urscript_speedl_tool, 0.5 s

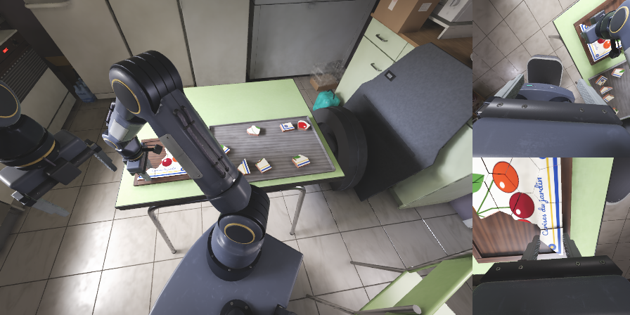R -348 650 376, 0 100 0, 15 0 -99, 46. L -319 369 176, 0 100 0, 49 0 87, 110. Base. Head -60 55. Camera 686, 0 82 57, 100 0 0

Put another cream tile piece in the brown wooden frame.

speedl(in_tool([0.000, 0.000, 0.003, 0.00, 0.00, 0.00]), a=5) # right
rq_move(114) # right
speedl(in_tool([0.000, 0.000, 0.000, 0.00, 0.00, 0.00]), a=5) # left
rq_move(0) # left
set_base([0.000, 0.000, 0.000])
set_head([0.00, 0.00])
